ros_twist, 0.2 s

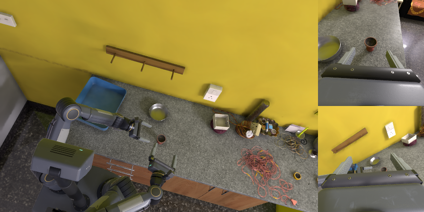R 258 -348 359, 98 -3 -19, -11 -91 -40, 110. L 433 -245 105, 11 -85 -51, -99 -14 1, 88. Camera -190 -248 1576, 49 -1 -87, 23 -96 14

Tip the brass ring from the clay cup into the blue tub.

right_twist: {linear: {x: 0.000, y: -0.002, z: -0.001}, angular: {x: 0.00, y: 0.00, z: 0.00}}
right_gripper: {position: 0.110}
left_twist: {linear: {x: 0.017, y: -0.095, z: -0.071}, angular: {x: 0.10, y: -0.02, z: -0.02}}
left_gripper: {position: 0.088}
